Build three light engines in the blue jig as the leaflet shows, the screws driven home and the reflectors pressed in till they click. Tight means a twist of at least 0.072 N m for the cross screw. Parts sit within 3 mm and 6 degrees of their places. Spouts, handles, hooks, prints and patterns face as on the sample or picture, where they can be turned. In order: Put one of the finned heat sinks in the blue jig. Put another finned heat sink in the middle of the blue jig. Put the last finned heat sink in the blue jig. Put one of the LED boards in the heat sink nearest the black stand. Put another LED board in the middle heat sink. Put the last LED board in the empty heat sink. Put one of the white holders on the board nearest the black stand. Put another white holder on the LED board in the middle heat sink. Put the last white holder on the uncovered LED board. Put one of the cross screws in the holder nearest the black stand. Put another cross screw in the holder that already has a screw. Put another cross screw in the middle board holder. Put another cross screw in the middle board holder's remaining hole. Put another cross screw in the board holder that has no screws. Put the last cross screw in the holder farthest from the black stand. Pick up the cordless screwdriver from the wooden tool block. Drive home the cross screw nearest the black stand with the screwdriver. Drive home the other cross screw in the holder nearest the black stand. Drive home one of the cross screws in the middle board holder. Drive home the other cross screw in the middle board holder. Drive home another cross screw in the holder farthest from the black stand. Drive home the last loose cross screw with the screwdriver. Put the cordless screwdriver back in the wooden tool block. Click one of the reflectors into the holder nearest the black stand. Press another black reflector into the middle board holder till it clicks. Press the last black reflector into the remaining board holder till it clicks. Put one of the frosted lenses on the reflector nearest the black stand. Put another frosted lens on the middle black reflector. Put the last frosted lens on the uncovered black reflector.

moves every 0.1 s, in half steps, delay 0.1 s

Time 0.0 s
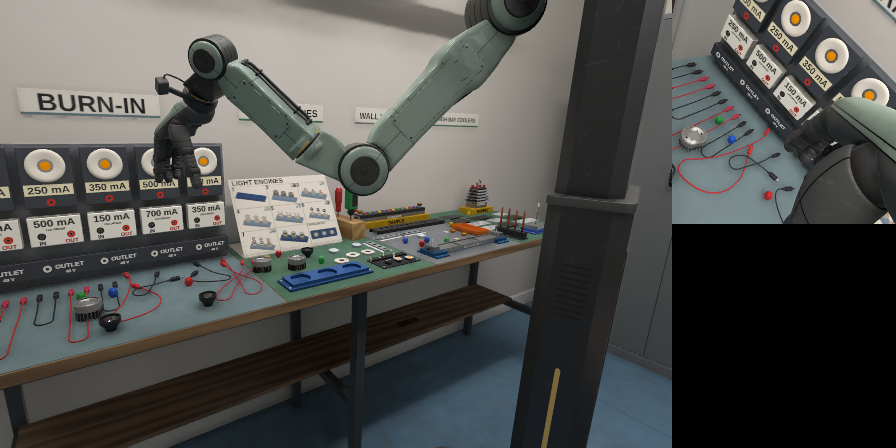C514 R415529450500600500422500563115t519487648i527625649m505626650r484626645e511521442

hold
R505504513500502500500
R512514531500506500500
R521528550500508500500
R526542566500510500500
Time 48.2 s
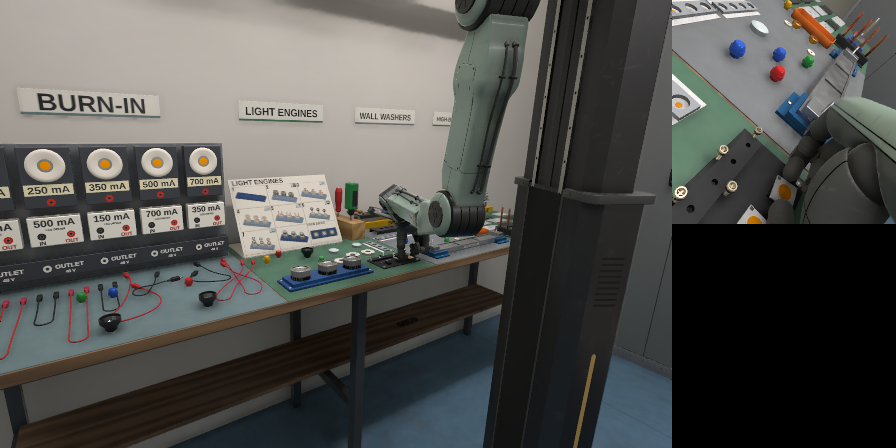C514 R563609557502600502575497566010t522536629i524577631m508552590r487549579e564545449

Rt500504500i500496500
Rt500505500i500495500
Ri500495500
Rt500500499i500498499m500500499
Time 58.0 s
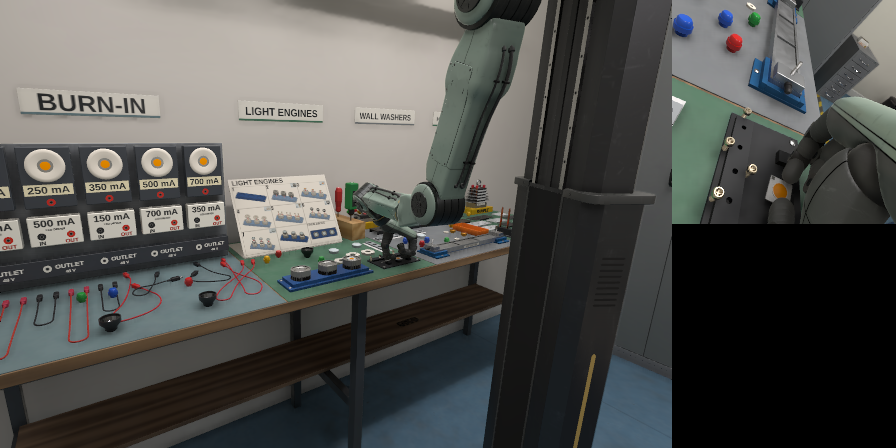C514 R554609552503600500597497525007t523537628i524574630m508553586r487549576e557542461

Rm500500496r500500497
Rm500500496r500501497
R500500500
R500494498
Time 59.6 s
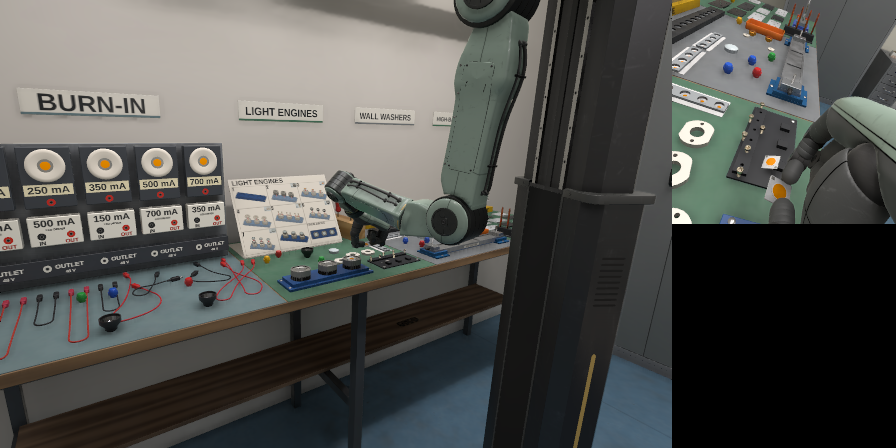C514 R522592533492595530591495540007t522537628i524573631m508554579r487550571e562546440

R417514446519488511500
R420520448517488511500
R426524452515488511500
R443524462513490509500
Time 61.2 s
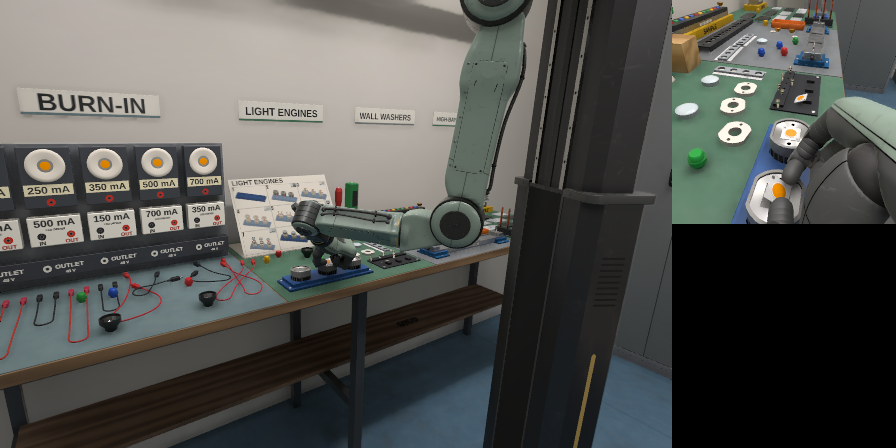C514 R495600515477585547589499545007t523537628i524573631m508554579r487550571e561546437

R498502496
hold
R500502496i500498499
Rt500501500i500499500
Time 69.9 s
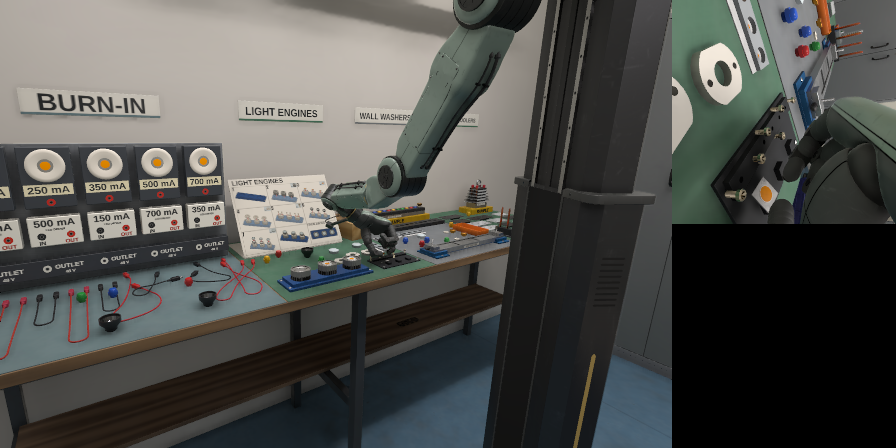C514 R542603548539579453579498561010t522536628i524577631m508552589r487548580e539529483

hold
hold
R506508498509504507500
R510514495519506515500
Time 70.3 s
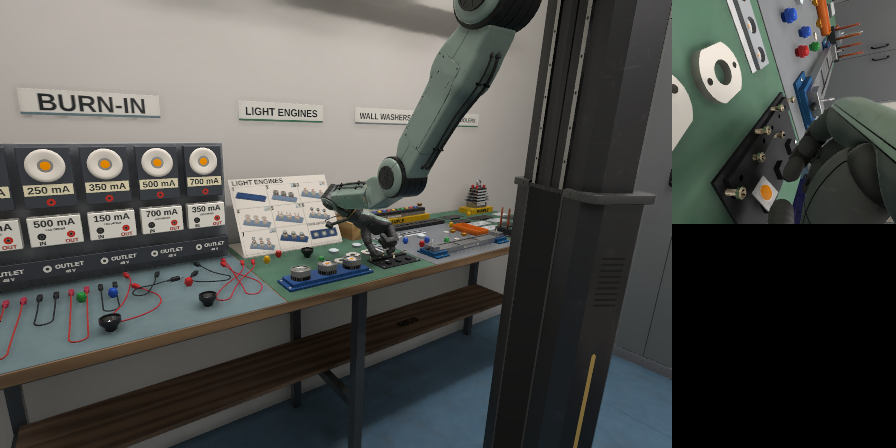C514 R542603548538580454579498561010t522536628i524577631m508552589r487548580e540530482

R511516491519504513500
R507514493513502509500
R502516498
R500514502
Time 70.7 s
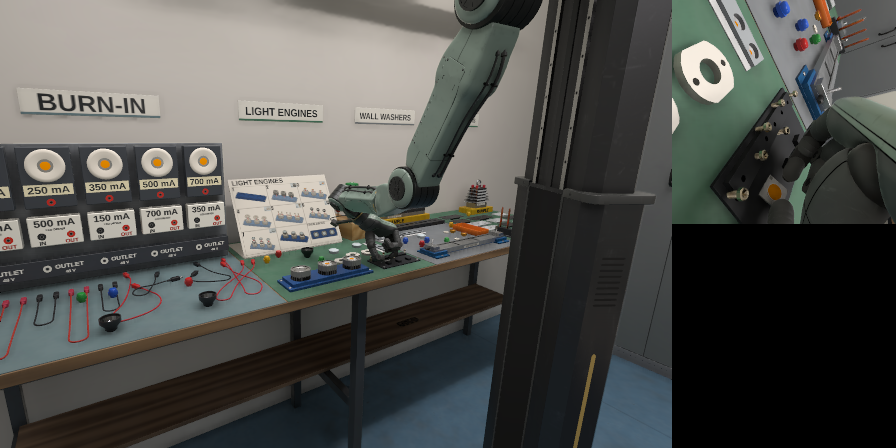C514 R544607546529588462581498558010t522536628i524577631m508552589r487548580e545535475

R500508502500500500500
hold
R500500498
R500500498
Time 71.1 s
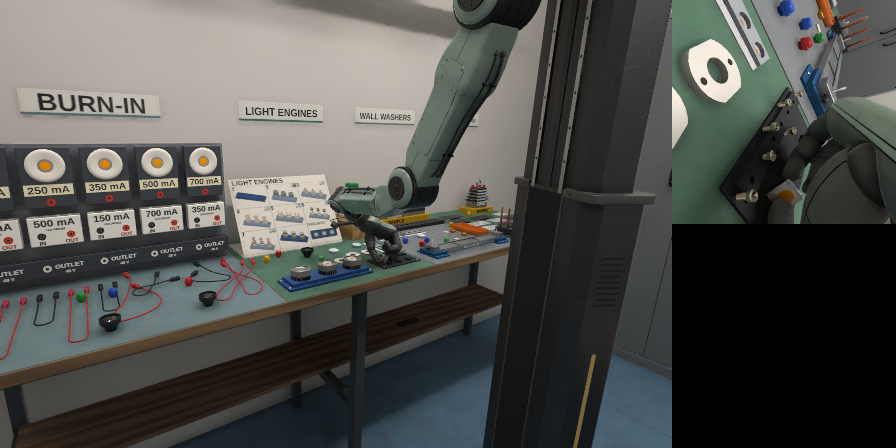C514 R544609547529588462581498558010t522536628i524577631m508552589r487548580e545535475

hold
hold
Rt500501501i500498500
Rt500504501i500495500
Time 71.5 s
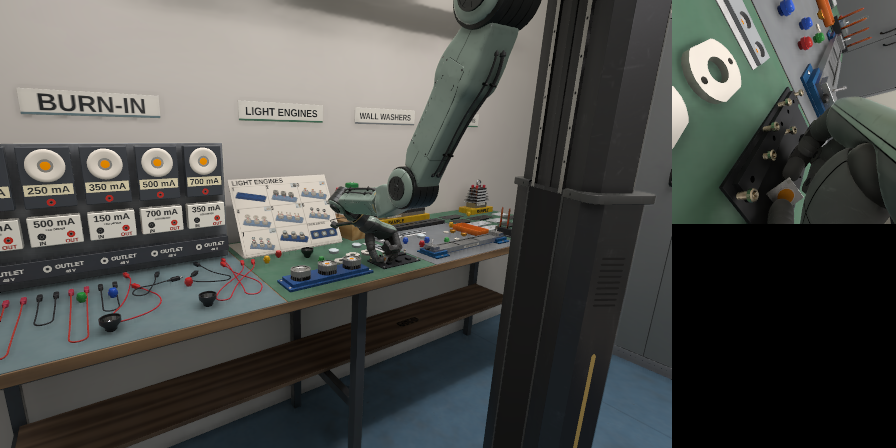C514 R544609547529588462581498558010t522536628i524577631m508552589r487548580e545535475

Ri500495500
Rt500503500i501495500
Rt500498499i501495500
Ri501495500
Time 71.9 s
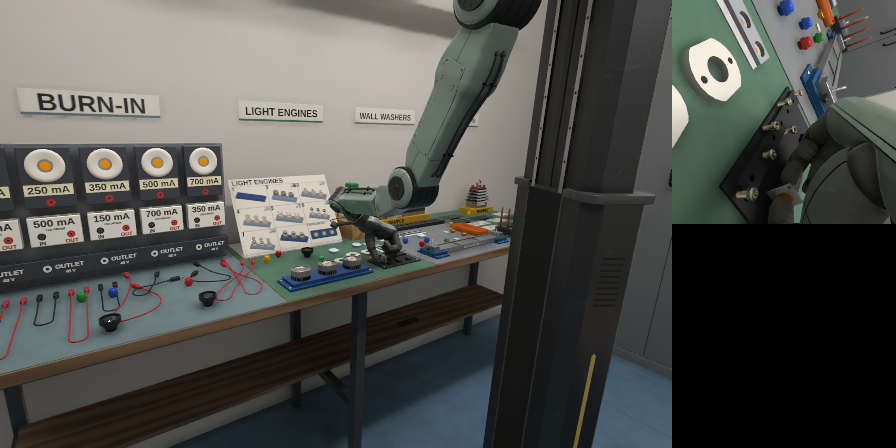C514 R543609547529588462581498558004t522538629i524571631m508552589r487548580e545535475

Ri500495500
Rt500499500i500495500
Rt500502500i500499499r500500499
Rt500503499i500498498m500500497r500500497
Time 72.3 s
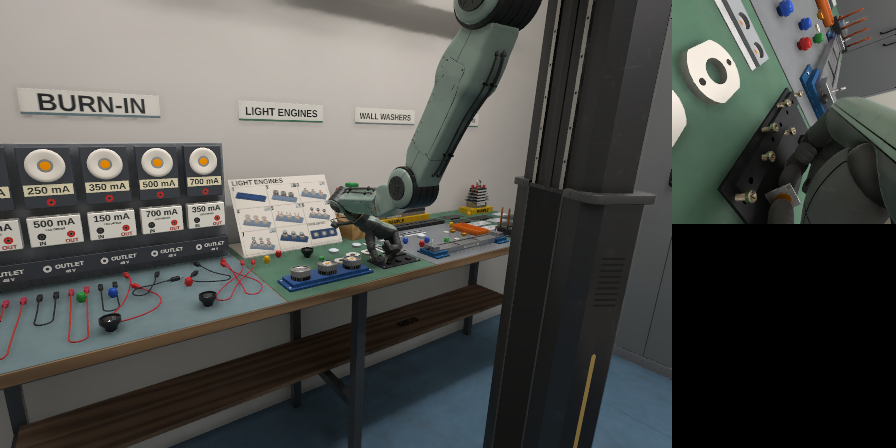C514 R544609547529588463581498558004t522536628i525566632m508552589r487548580e545535475

Ri501498498m500500496r500500496
Rt500504499i501495498m500500496r500500496
Ri501495498m500500496r500500497
Rt500503499m500500496r500500497
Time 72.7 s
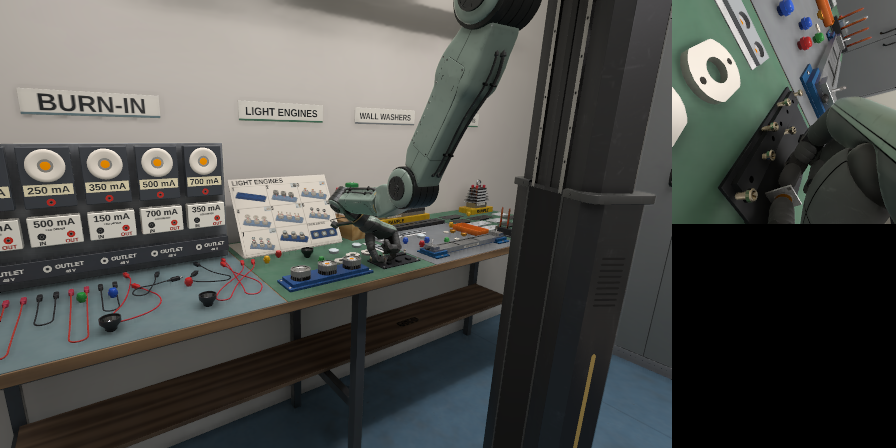C514 R544609547529588462581498558003t522538629i525567631m508552585r487548575e545535475

Rm500500496r500501497
Rm500500497
Rm500501498r500501498
Rm500501498r500501498
hold
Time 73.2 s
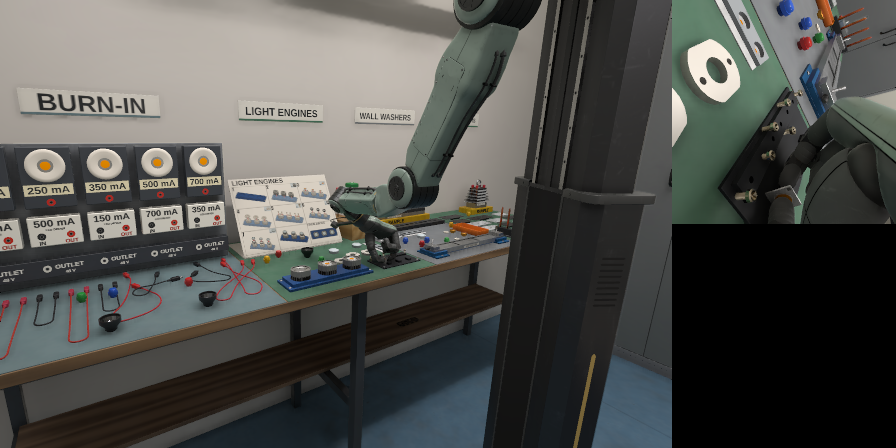C514 R544609547529588462581498558003t522538629i525567631m508553580r487550571e545535475

hold
hold
hold
hold
hold
hold
hold
hold
hold
hold
hold
hold
hold
hold
hold
hold
hold
Rt501503499
hold
hold
Ri500496498
hold
Ri501496498
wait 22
Rt500504498
hold
hold
R500492500t500503499
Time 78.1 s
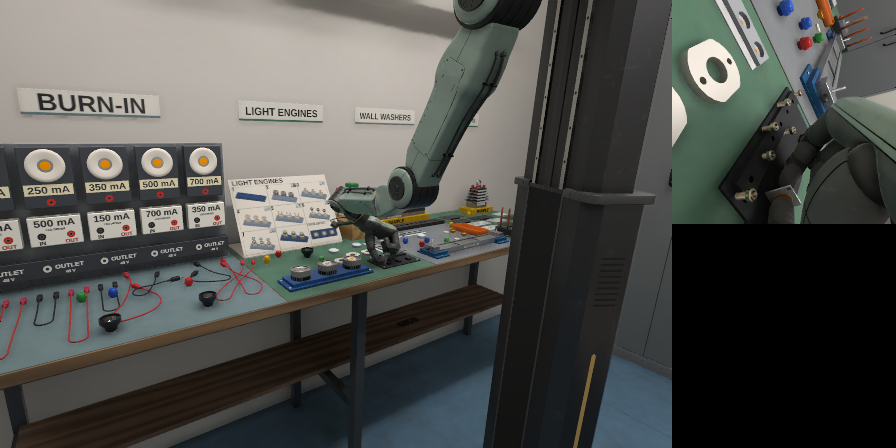C514 R544609547529588462581498558003t522538628i525567631m508553579r487550570e545535475

R500482500t500501499i500498499
R498476500t500499500i500500499
R496476502t500497501i499506501m500499503r500499503
R498484502t500494501i499510501m500499507r500499506
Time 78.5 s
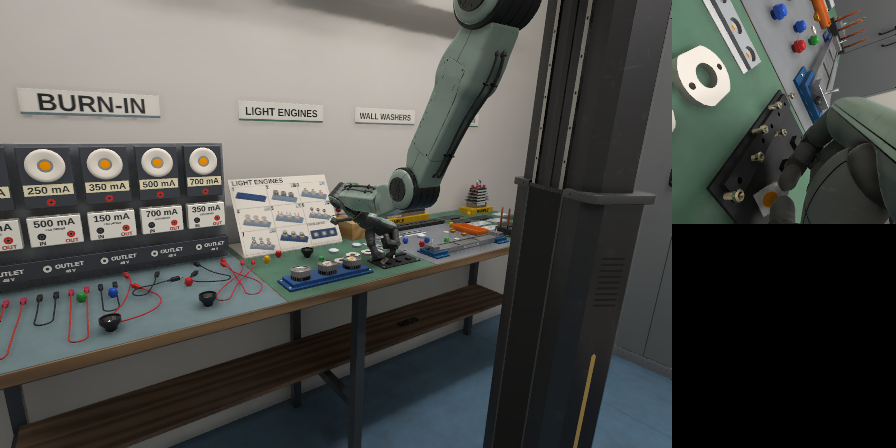C514 R543605547529588462581498558003t522538628i525567630m508553579r487550570e545536474

Ri499509500m500500507r500499507
R500500500m500500506r500499506
Rt500501500m500500504
R498500500502500502500t500502500
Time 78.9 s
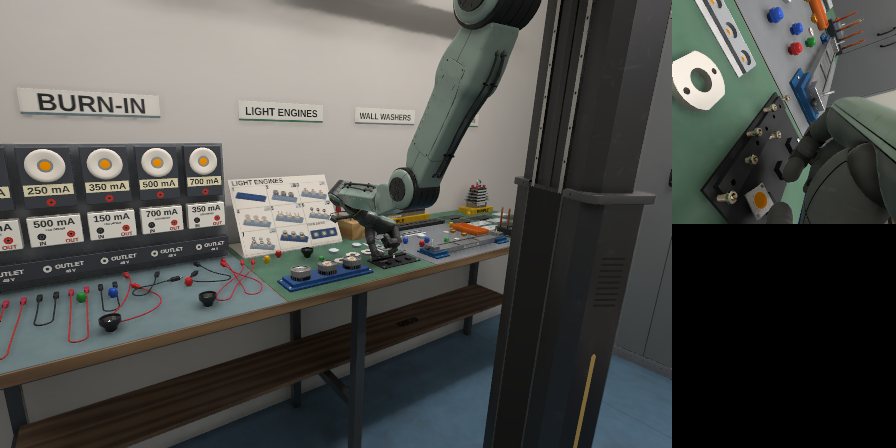C514 R543604547529588462581498558012t522533629i524577631m508552587r487548578e545536474

R496508496510498505500r500500501
R494516494517496511500t500501500m500500501
R493518493515496511500
R496516494511498507500
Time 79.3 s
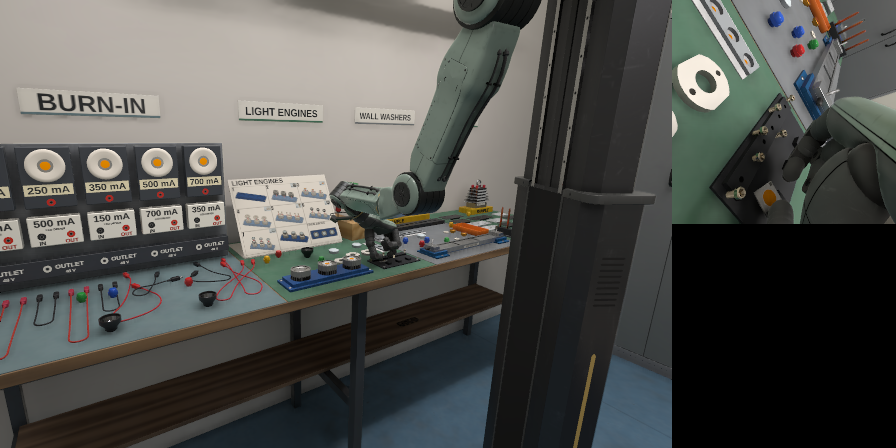C514 R542606547525592470580497560010t522535629i524577631m508552589r487548579e547538470

R498514498506500504500
R498512500
R500508500
hold
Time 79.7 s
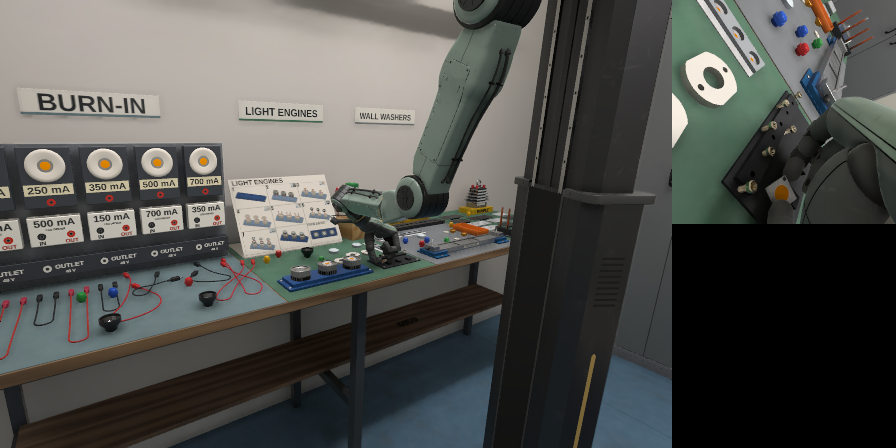C514 R541609546523594474580497560010t522535629i524577631m508552589r487548580e549539467

R500500500
hold
Rt500501500i500498500
Rt500505500i500495500
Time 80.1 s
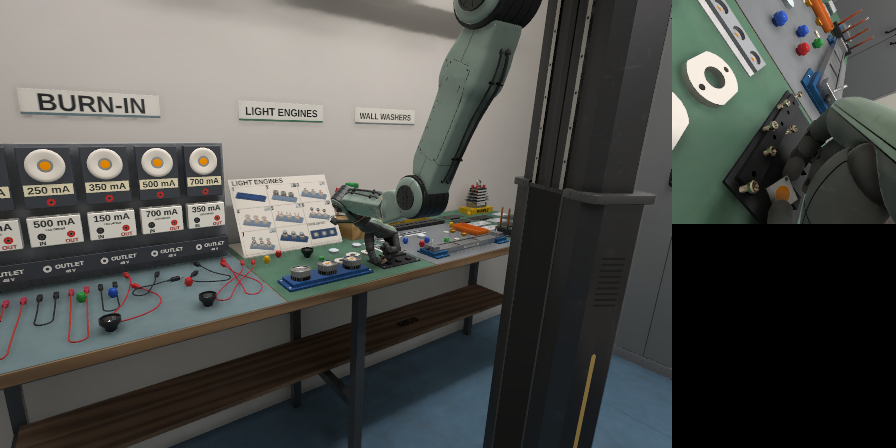C514 R541609546523594474580497560010t522535629i524577631m508552589r487548580e549539467

Ri500495500
Ri501495500
Rt500497500i501495500
Ri501495500
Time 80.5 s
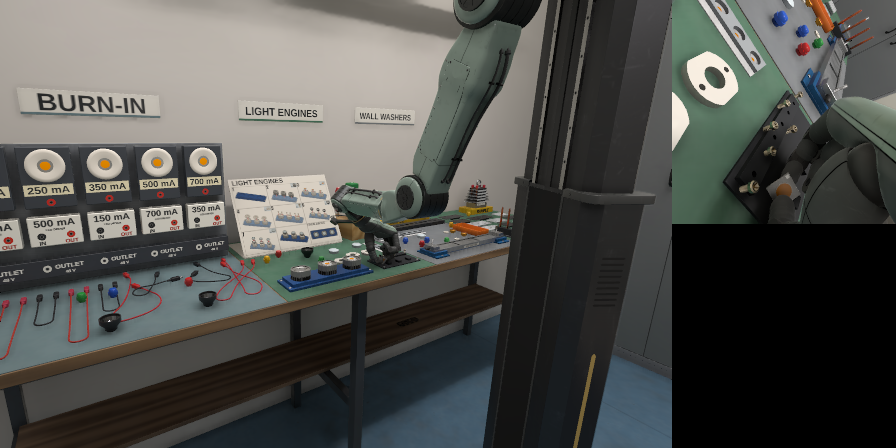C514 R541609546523594474580497560003t522540629i524571631m508552589r487548580e549539467

Ri500495500
Ri500495500
Rt500502499i500499499
Rt501505498i501498498m500500497r500500497
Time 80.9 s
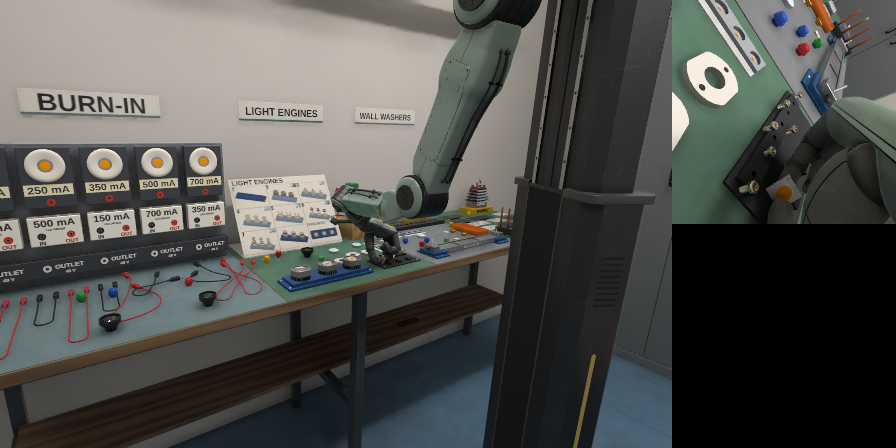C514 R541609547523594474580497560003t522536629i525565631m508552589r487548580e549539467

Ri500498499m500499496r500500496
Rt500503499i500498499m500500496
Rt500502501i500499501m499501503r500500503
Rt500504501
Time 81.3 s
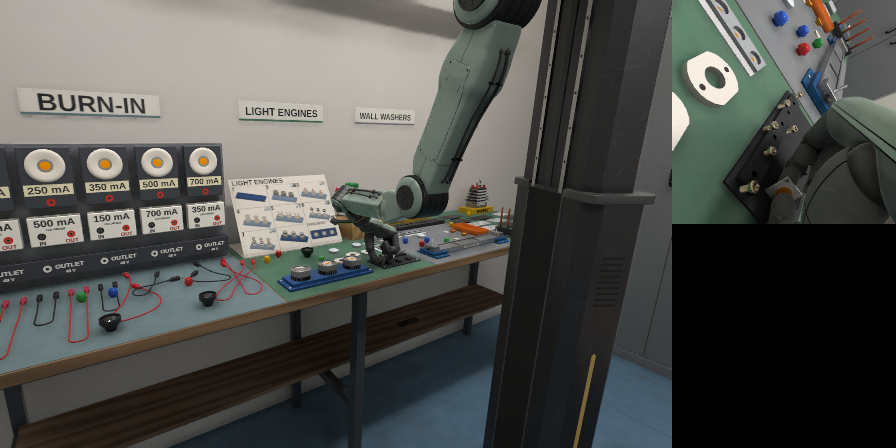C514 R541609547523594474580497560000t523541627i525563629m508552585r487548576e549539467

Rt500505501
Rt500505501m500500501
Rt499500500
Rt500501499i500497498m500500498r500500498
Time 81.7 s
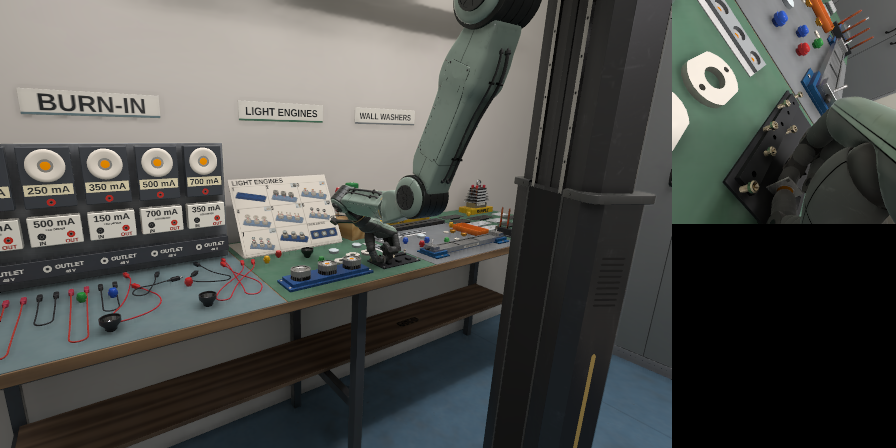C514 R541609547523594474580497560000t522545629i525563631m508553590r487548580e549539467

Rm500500496r500500496
Rt501503499i501496499
Rm500500496r500500496
Rm500500496r500500497
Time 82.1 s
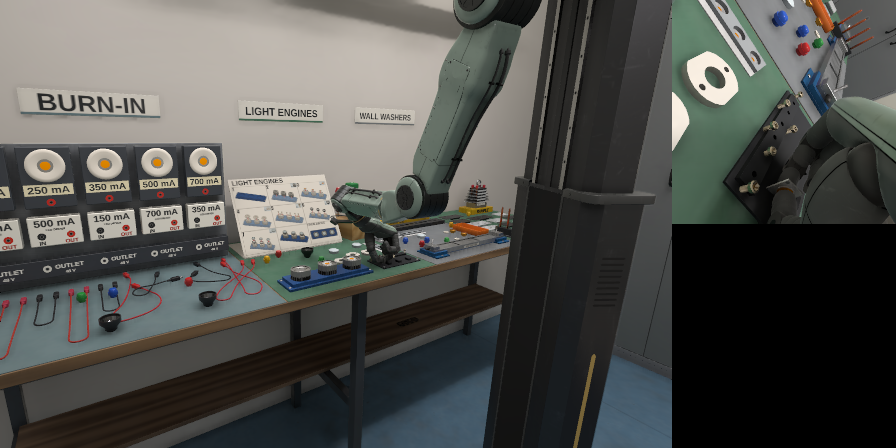C514 R541609547523594474580497560000t522545628i526562630m508553586r487548576e549539467

Rt500503499m500500496r500500497
Ri500498499
R500492500t500501500i500499500m500500501r500500501
R500482500t500499500i500501500m500500503
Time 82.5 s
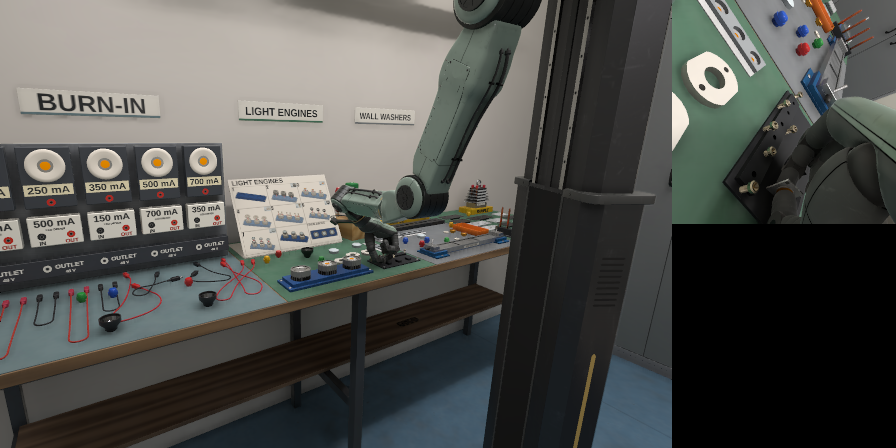C514 R541609546523594474580497560000t522545629i526561631m508553581r487548573e549539467

R500476498
R500474498t500499500i500501500m500500501
R500484498t500499500i500501500
Rt501497500i500503500
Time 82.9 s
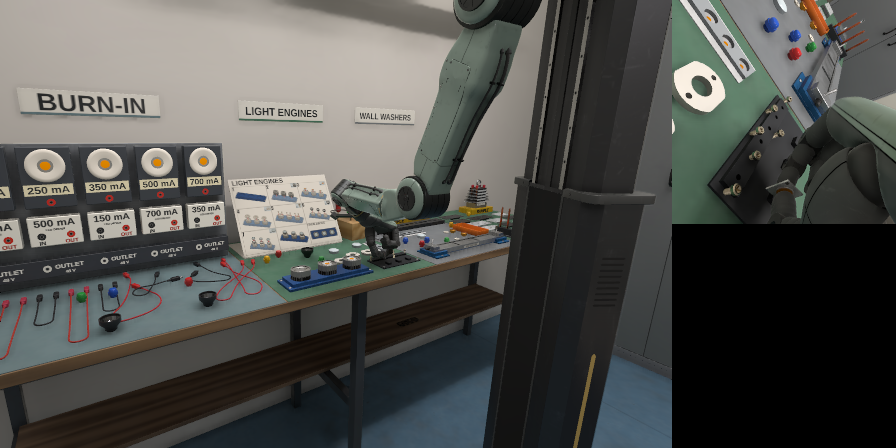C514 R541604546523594474580497560000t522543629i526563631m508553584r487549574e549539466

Rt500493500i499508500m500500502r500500502
Rt500491500i498512500m500500503r500500504
Rt500492501i498510500m500500504r500500504
Rt500497500r500500503
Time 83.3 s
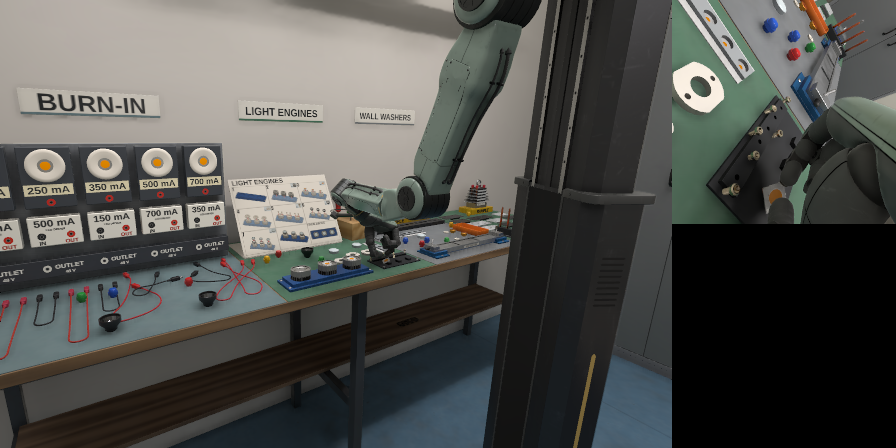C514 R541604546523594474580497560008t522536629i524573631m508553587r487548577e549539466

Rm500500502
Rt500502500r500500501
Rt500502500m500500501
hold
hold
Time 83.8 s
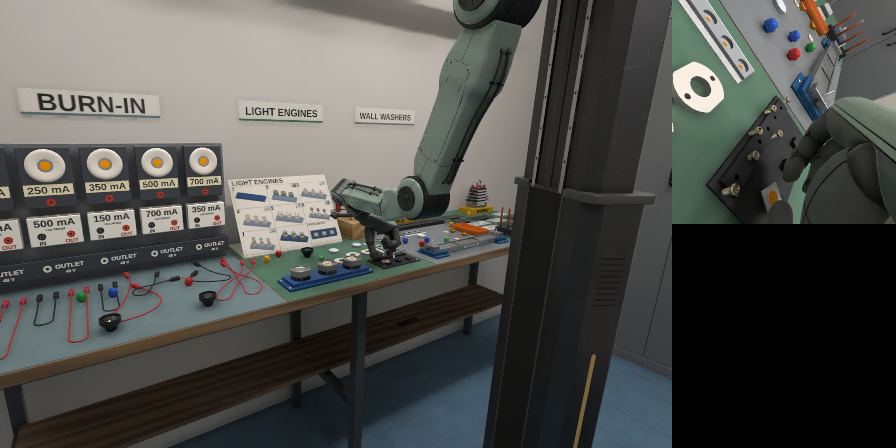C514 R541604546523594474580497560010t522535629i523577631m508552589r487548579e549539466

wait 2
R502496500504486504500
R502492498507470507500
R504490496509466507500
R504490496509466507500
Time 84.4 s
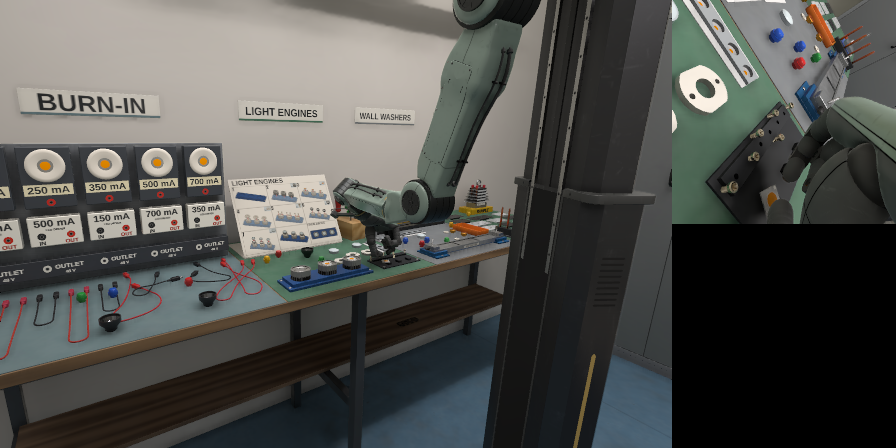C514 R541603546523595478573498568010t522536629i523577631m508552589r487548579e552542461

R504494496509466509500
R506496498507466509500
R508496497507466509500
R510496497507466511500
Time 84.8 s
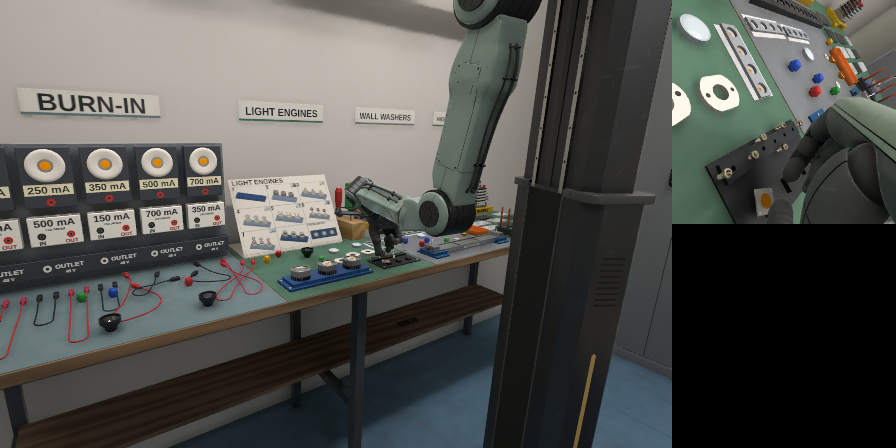C514 R542602546521597490553497585010t522536629i523577631m508552589r487548579e560545449

R510500497505466512500
R510502499505468512500
R508504499505468512500
R508506499503466512500
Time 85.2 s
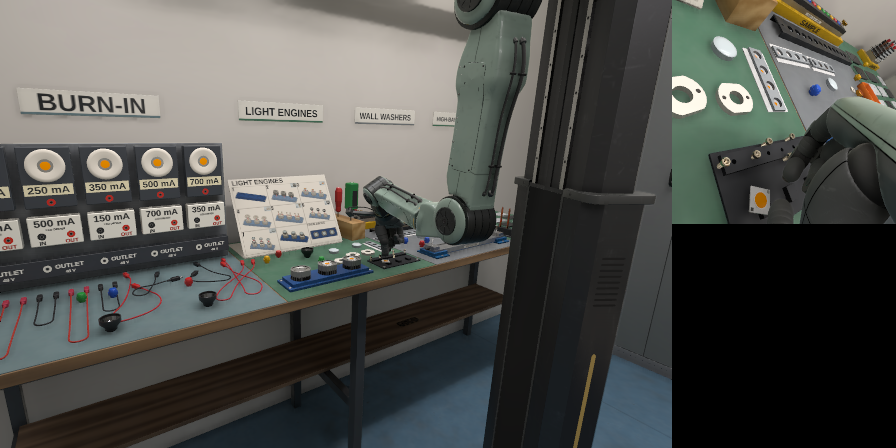C514 R544601546514599498530497595010t522536629i523577631m508552589r487548579e566546438

R508506499503466512500
R508506499503466512500
R506506500501466512500
R506506500501470512500
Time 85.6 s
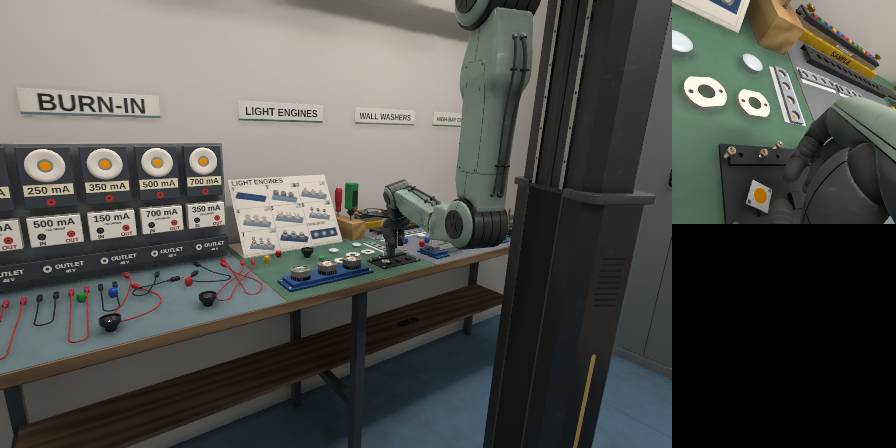C514 R545603546506600503505497600010t522536629i523577631m508552589r487548579e569546432

R504504500501482508500
R502502500500494502500
hold
hold
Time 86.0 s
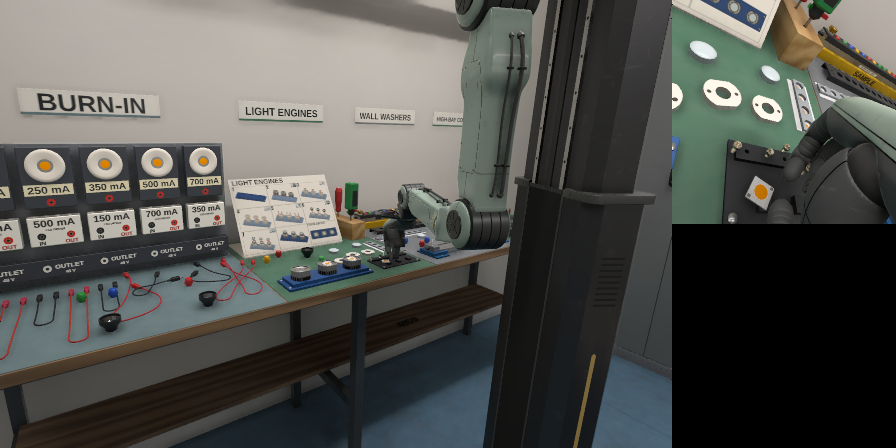C514 R546603547500600503490497599010t522536629i523577631m508552589r487548579e569546430

R490512499500512500500
R482524499500520500500
R486524499500514500500
R496518498500506500500
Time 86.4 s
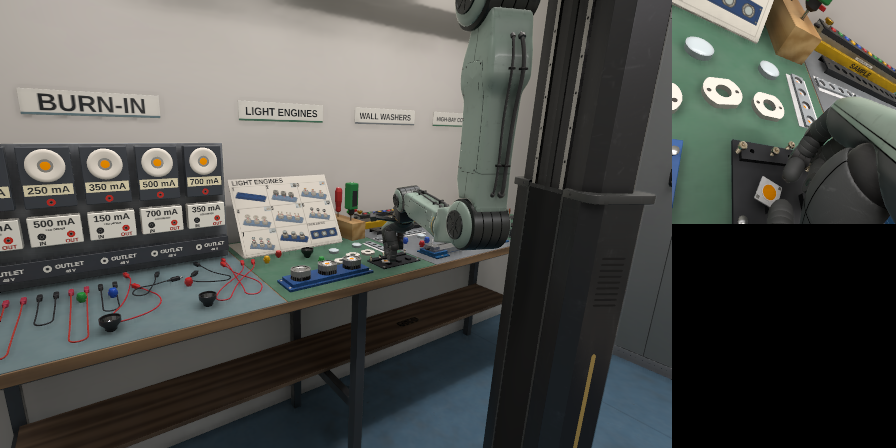C514 R544606546500600503498497600010t522536629i523577631m508552589r487548579e569546431

R500510500
hold
hold
R500504500
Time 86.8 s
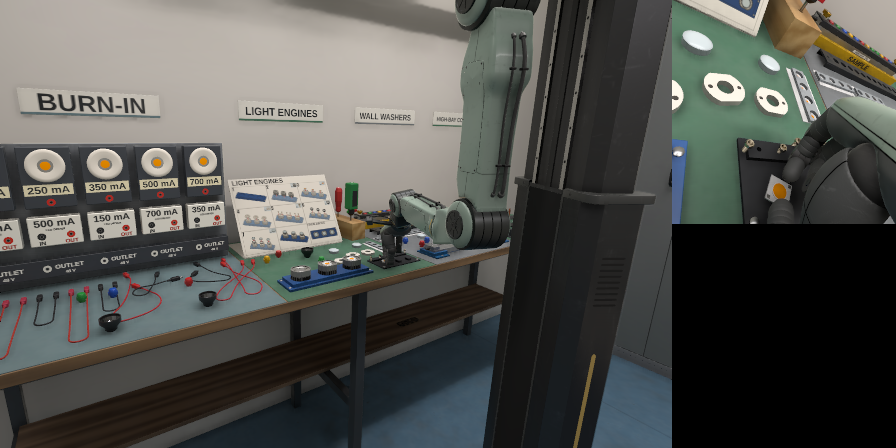C514 R543608546500600503500497600009t522536628i523577631m508552589r487548579e569546431

Ri500498499
Rt500503501i501494500
Rt500504501
Rt500499500i500500499
Rt500501499i500498498m500500499r500500499
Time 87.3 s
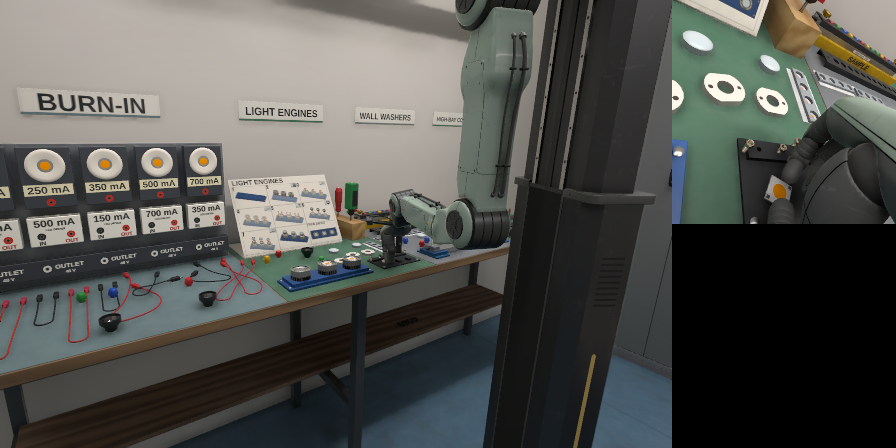C514 R543608546500600503500497600008t522537629i524574632m508552589r487548579e569546431

Rt500502499i500497498m500500496r500500496
hold
Rm500500496r500500496
Rt501503499i501496498m500500496r500500497
